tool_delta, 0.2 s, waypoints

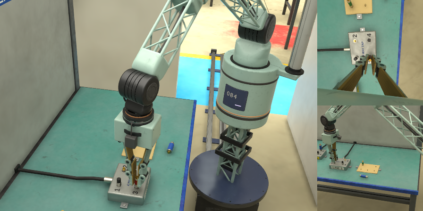R -31 807 845, 0 100 0, 94 0 -33, 13. Base. Camera 1771, 3 53 85, 100 -5 0

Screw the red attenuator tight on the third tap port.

R500500500500500507487 B500500500
